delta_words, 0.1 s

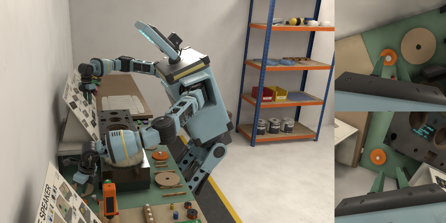R -482 624 1854, 1 100 -1, 79 -1 -62, 32. L -338 778 1104, -25 97 6, 28 1 96, 32. Base. Camera 835, 1 34 94, 100 -3 0

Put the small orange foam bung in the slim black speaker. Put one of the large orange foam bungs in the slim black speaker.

R left 26 down 39 away 23 ccw 4 L right 0 B500500500
